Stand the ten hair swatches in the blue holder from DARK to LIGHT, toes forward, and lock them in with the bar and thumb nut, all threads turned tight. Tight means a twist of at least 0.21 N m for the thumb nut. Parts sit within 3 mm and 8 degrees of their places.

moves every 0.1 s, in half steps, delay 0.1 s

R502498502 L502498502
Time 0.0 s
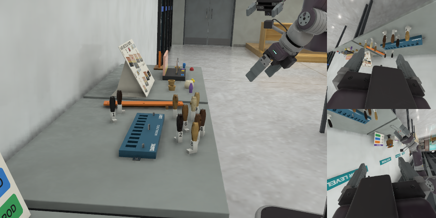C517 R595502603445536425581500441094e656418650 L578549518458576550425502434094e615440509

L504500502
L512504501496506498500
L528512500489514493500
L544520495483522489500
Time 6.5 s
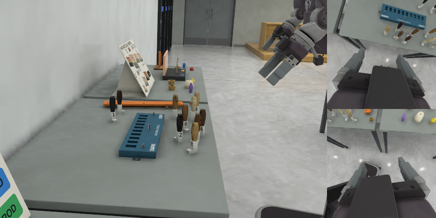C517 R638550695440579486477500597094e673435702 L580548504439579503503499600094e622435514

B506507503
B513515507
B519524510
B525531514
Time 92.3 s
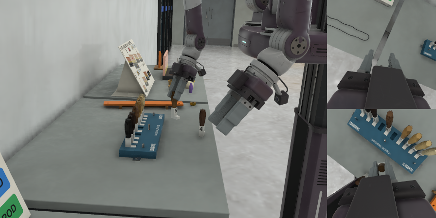C517 R508580562468588466427500569021e531459584 L533560426439579489481500598046e570446438

R444460487500464500500
R442460487500464500500
R442462487498464500500
R442464487498464500500
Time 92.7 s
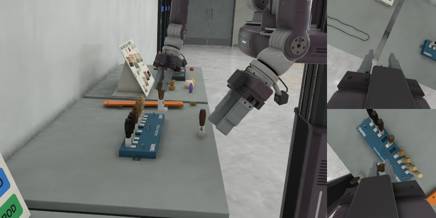C517 R495571559478588459412500547021e526453585 L533560426439579489481500598046e570446438

R440468487498464500500
R440472487500464500500
R443490489500464500500
R449512492500468502500
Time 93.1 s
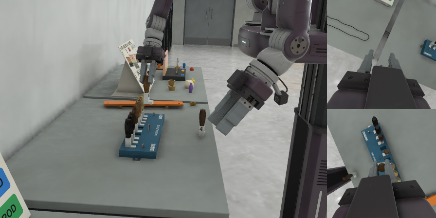C517 R480565556491588454402500519021e521455586 L533560426439579489481500598046e570446438

R469530496500478502500
R490536500500488502500
R502524502498494502500
R504508501
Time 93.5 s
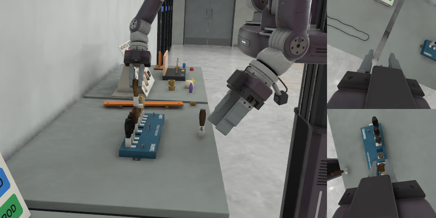C517 R476572555496588453400500508021e518464586 L532560426440579489481500598046e570446438

R504500501500500500500
hold
hold
hold
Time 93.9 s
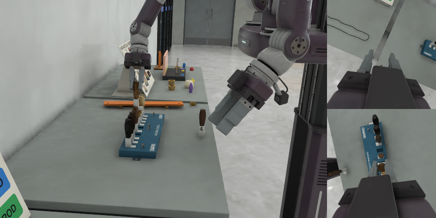C517 R476572555496588453400499507021e518464585 L533560426440579489481500598046e570446438

hold
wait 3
R502496502
hold
hold
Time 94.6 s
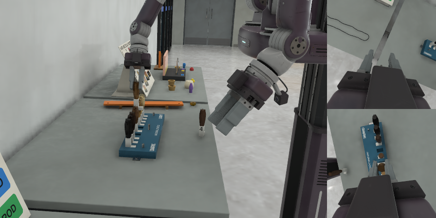C517 R476572555496588453400500507021e518464585 L533560426439579489481500598046e570446438

hold
R504520499
R503542495500502500500
R504552497
R502550500
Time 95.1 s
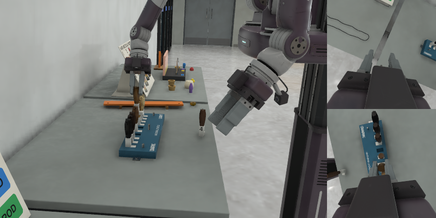C517 R476579554496588453400500508021e516470585 L533560426440579489481500598046e570446438

R500550502
R500548502
R502536502
R502522502
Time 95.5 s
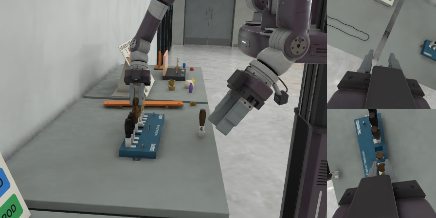C517 R476589554496588453400500508021e515479585 L533560426440579489481500598046e570446438

R502514502
R502516502
hold
hold
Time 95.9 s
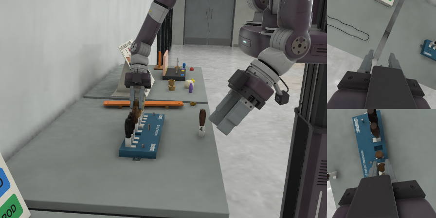C517 R476592554496588453400500508021e515482585 L533560426439579489481500598046e570446438

hold
R502498502
hold
R502502502
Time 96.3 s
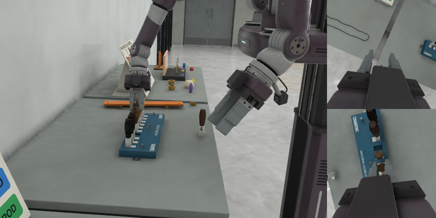C517 R476592554496588453400500508021e515482585 L533560426439579489481500598046e570446438

R502506502498500500510
R502506502500500500508
R502504500500500500500
hold
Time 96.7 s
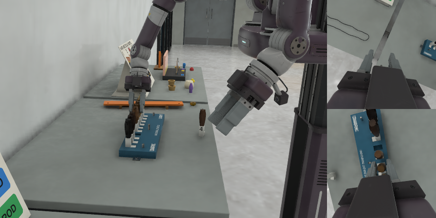C517 R476594554496588453400500508029e515483585 L532560426440579489481500598046e570446438

R502492502
R505470503500494500500
R509444502502488500517
R523430504502478500500
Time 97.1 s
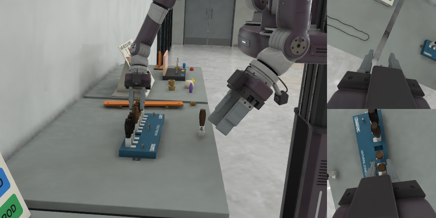C517 R477588554498589454400500504031e515478585 L533560426439579489481500598046e570446438

R544430504504468499500
R564444506504464499500
R578462505504464499500
R587482505504464501500
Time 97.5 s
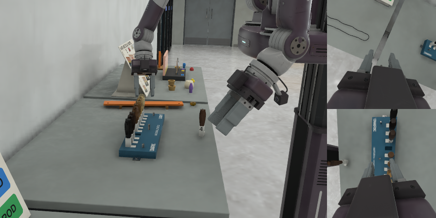C517 R491576555509590458403499477046e518464584 L533560426439579489481500598046e570446438

R591494506506462501500
R591504508506462501500
R591508508504464499500
R591514506504464499500
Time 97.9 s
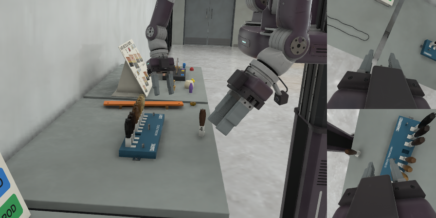C517 R509577556518592465412500453046e521459581 L533560426439579489481500598046e570446438

R589518507504464501500
R587520507505464503500
R583520508505464503500
R571518508504464501500
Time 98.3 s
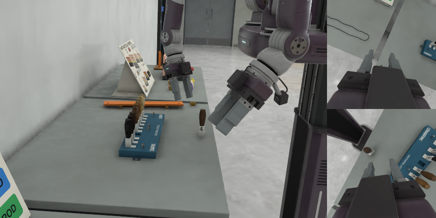C517 R527582557525593474428500431046e524459576 L533560426439579489481500598046e569446438

R555514508502466502500
R530508506502480502500
hold
R502498502500498500500
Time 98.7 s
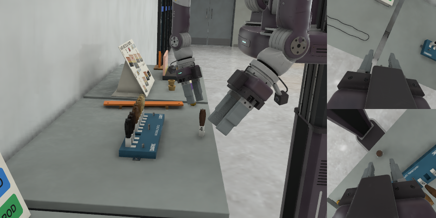C517 R532584558527594479437500423046e525460573 L533560426439579489481500598046e569446438

hold
hold
hold
hold
R519520492500498500500
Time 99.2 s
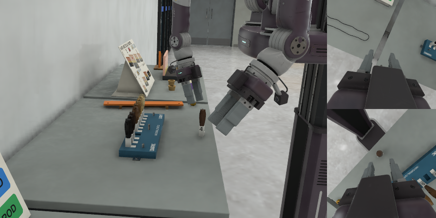C517 R532583557527594479437500422046e525460572 L533560426439579489481500598046e569446438

R531540482500496500500
R533548479500494500500
R527542482
R520534490498498502500
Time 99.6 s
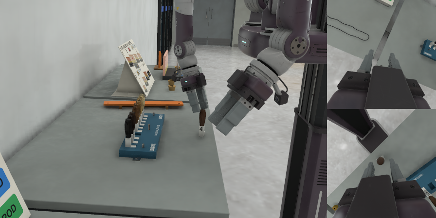C517 R539594553528594480440501420046e525469567 L533560426440579489481500598046e569446438

R511524496
R504512499
hold
R502498502500500500500
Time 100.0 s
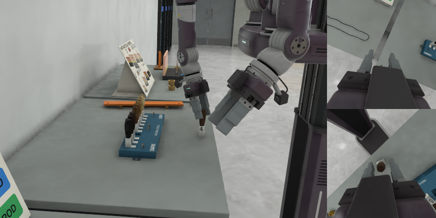C517 R539596552527594480440500420046e526473566 L533560426439579489481500598046e569446438

R502498502500500500466
hold
hold
hold
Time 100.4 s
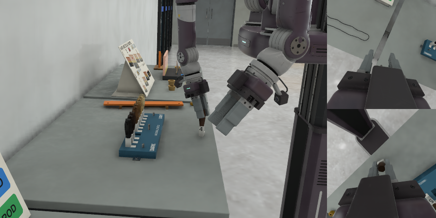C517 R540596552528594480440500420022e526473566 L533560426439579489481500598046e569446438

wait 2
R494478499500506500500
R483458495500516500500
R464460491500526500500
R449472488500532500500
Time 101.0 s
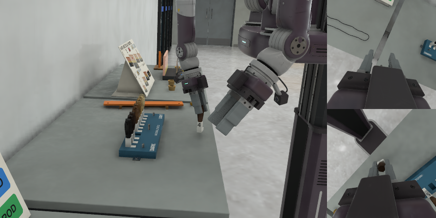C517 R534589551524594476430500429022e526467567 L533560426439579489481500598046e569446438

R442480485500536500500
R438484484500538500500
R438488484500538500500
R438488486500538500500
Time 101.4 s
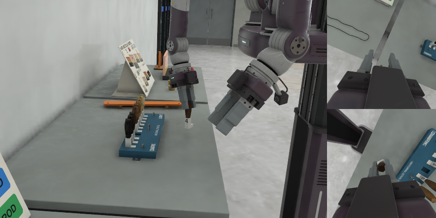C517 R522587548518594471415501448022e524464569 L533560426439579489481500598046e569446438

R438488486500538500500
R436488486500536502500
R438488486500536502500
R438490486500538502500
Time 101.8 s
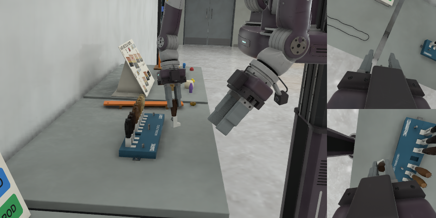C517 R508584544510594467404501473022e522464569 L533560426439579489481500598046e569446438

R436490486500538502500
R436490486500536500500
R436490486498536500500
R436492486500538502500
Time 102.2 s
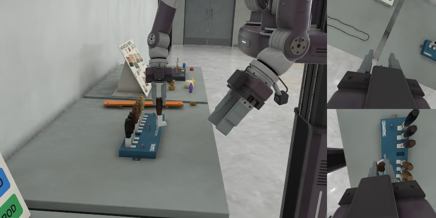C517 R493582540499594466400501504022e521465569 L533560426440579489481500598046e570446438

R436494488500538502500
R438496488500538502500
R438498488500538502500
R440504487500536502500
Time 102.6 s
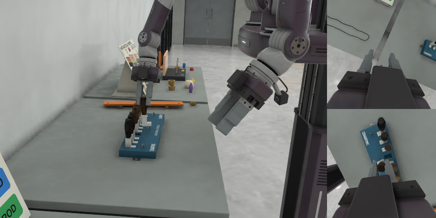C517 R479582537490594468405500532022e520468568 L533560426440579489481500598046e570446438

R458520492500526500500
R479532498500514500500
R494522501498506502500
hold
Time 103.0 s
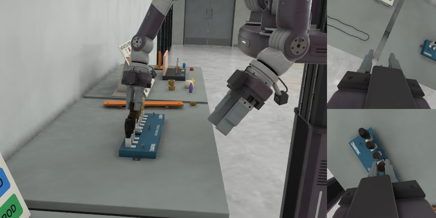C517 R474587536487594469409501541022e518474567 L532560426440579489481500598046e570446438

R502498502
hold
hold
hold
hold
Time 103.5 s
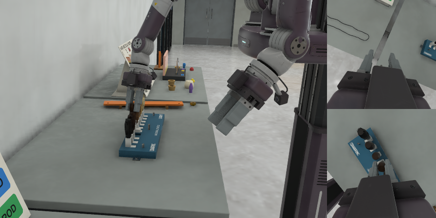C517 R474587536486594468409500541022e518475567 L533560426440579489481500598046e570446438

R502510502500498500500
R502522502500496500500
R502526502500496500500
R502520502
R502514500
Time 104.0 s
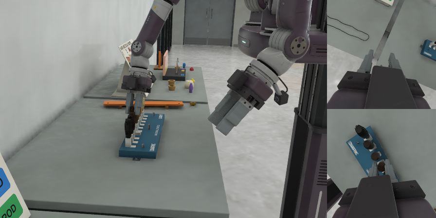C517 R474592536487594468408500539022e518479567 L533560426439579489481500598046e570446438

hold
R502498502
hold
R502500502
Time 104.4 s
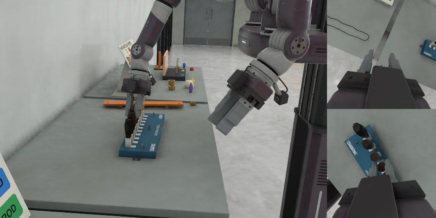C517 R474593536487594469408500539022e518480567 L533560426439579489481500598046e570446438

R502504502
R502508502498500500510
R502508502500500500507
R500504500500500500500
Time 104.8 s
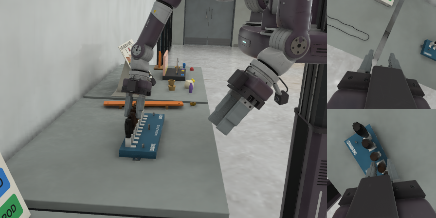C517 R474594536487594468408501539029e518481567 L533560426439579489481500598046e570446438

R500498500
R503492504
R504464507498506502500
R501438516496512503540
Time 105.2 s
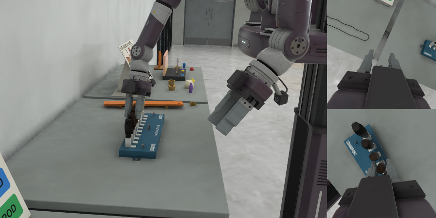C517 R474591537486594468408500540029e518478567 L533560426440579489481500598046e570446438

R503432546495518503540
R505442578493524504531
R508460602493528504500
R508478611493528504500
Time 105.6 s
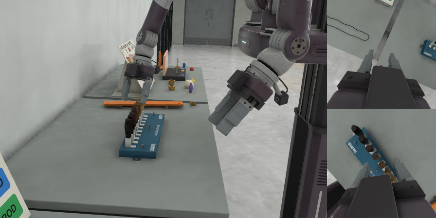C517 R474579551478592467416500555072e519465577 L533560426439579489481500598046e570446438

R508490613493528504500
R508498615493528505500
R508504615495528507500
R507506615495528507500
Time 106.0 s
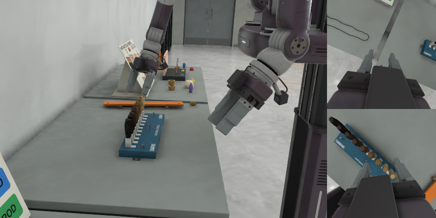C517 R476579575467589467429500571072e521463594 L533560426439579489481500598046e570446438

R504508613495530507500
R506510613495530507500
R506510613495528507500
R505512615495528507500
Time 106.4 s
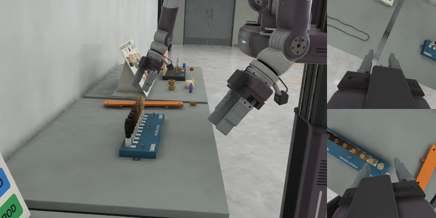C517 R477581599457586472446500584072e524466610 L533560426439579489481500598046e570446438

R505512615495528507500
R505514615498530509500
R506520613498530509500
R506528611498528509500
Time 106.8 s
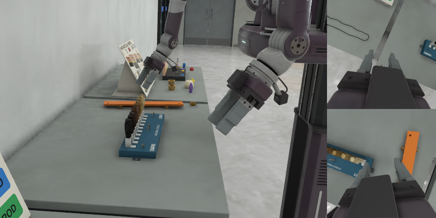C517 R478585624447582479464501593072e529472625 L533560426439579489481500598046e570446438

R504542603500528508500
R503556589500530508500
R501558559500530510500
R500548531502528510500 L502498500
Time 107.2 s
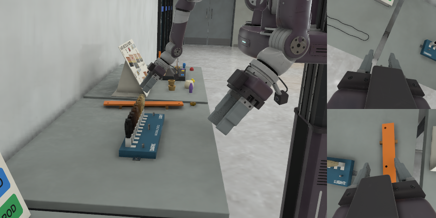C517 R478597643437577491487501599072e533485635 L533560426439579488481500598046e570446438

R502528512501518506500
hold
hold
hold
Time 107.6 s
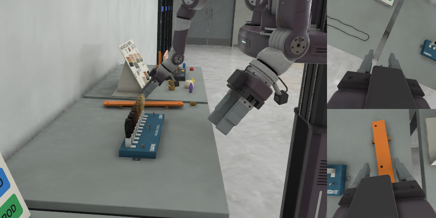C517 R478599643436576495492500600072e533489634 L533560426439579489481500598046e570446438

hold
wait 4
R500500498
hold
hold
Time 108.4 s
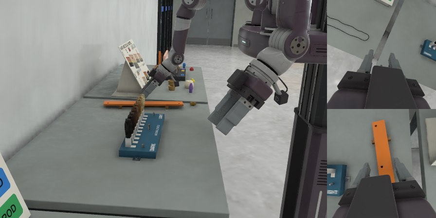C517 R478599643436576495492500600072e533489634 L533560426439579489481500598046e570446438

hold
R495524505500500500496
R487550509
R491552506
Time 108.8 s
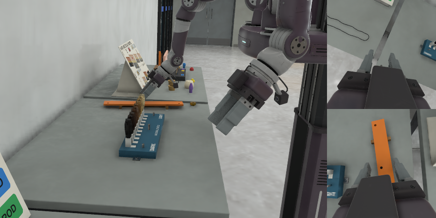C517 R476606644436577494492500600068e533495634 L533560426439579489481500598046e570446438

R496536503
R500516502
R502504502
hold
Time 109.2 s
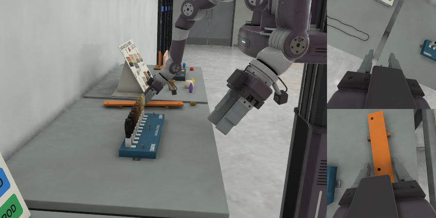C517 R476610644436577495492500600068e533500634 L533560426439579489481500598046e570446438

R502498500500502500473
hold
hold
hold
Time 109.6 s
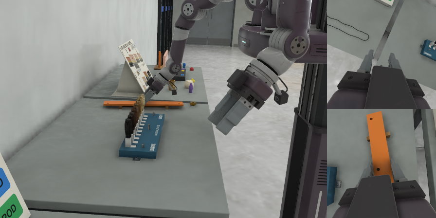C517 R476610644436577495493500600051e533500634 L533560426440579489481500598046e570446438

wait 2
R503466495500492500500
R506432489500482500500
R512410469500474500500
R522408445500470500500
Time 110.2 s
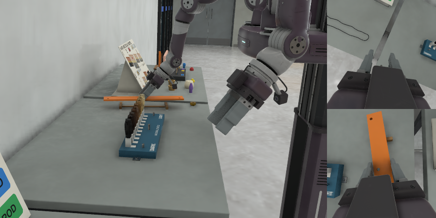C517 R477598641437577489482500598051e533489634 L533560426440579488481500598046e570446438

R527418421498466500500
R532434406498464500500
R537448399498466500500
R540456394498466500500
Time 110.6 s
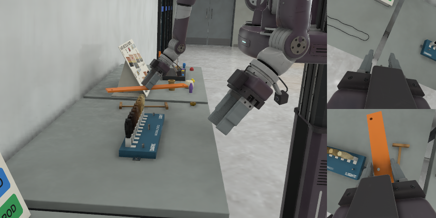C517 R484583620442577473456499590051e533472629 L533560426440579488481500598046e570446438

R542466392498464500500
R541472390498464500500
R543478389498466500500
R545480389498466500500
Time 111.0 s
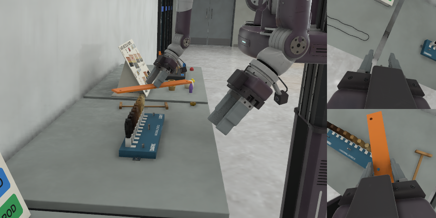C517 R491578600450577461438499578051e531465618 L533560426440579488481500598046e569446438

R545486389498464500500
R546492391498464500500
R546500391498466500500
R546510391498466500500
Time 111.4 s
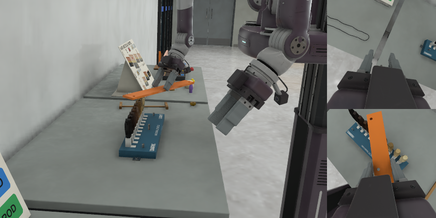C517 R500577576461577449420500560051e529464605 L533560426440579488481500598046e569446438

R544524395498464500500
R544538402498464500500
R540558413498466500500
R535574428500468500500
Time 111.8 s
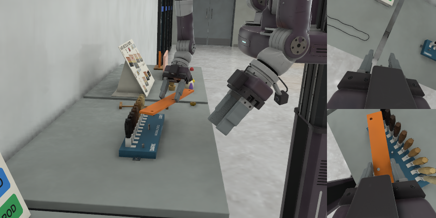C517 R509586555476577441407500538051e525472590 L533560426440579488481500598046e569446438

R528590447500468500500
R522596465498466500500
R516588480498468500500
R511572494500474502500
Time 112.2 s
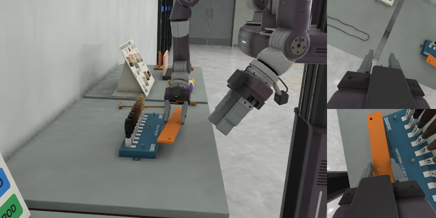C517 R513607545493576436401501512051e522492584 L533560426440579489481500598046e570446438

R506552501502484502500
R505532503
R502514502
hold
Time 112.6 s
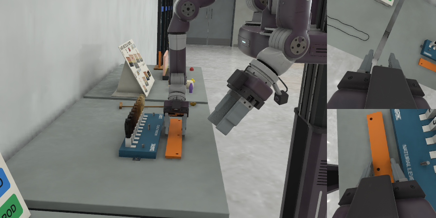C517 R513613545496577436400500507051e522500584 L533560426440579489481500598046e570446438

hold
hold
hold
R502500502500500500516 L495512525499516496522
R503496505 L487526549500532492500
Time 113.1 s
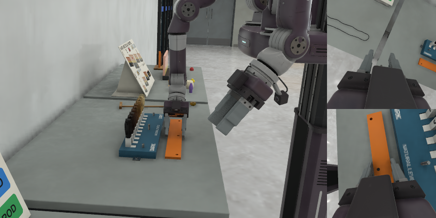C517 R514613545496577436400500507053e522500584 L532561427440579491486500599055e569447438

R502478522506500501500 L483532560500538492500
R502464542514500499500 L482530563500538492500
R505466576520500498500 L484532562500538490500
R510478604524500497500 L488530562498538492500
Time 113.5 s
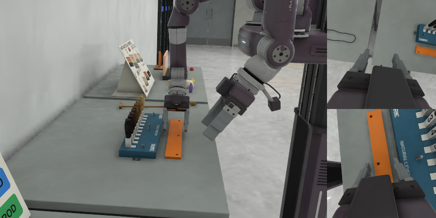C517 R514608554495582443400500507067e522491588 L528569440446584508514500599068e561451438

R513488618528500497500 L488530562498538492500
R512492620528500497500 L488530562496538493500
R511496618528498498500 L487532560496538493500
R510498612530498498500 L487532558496536493500
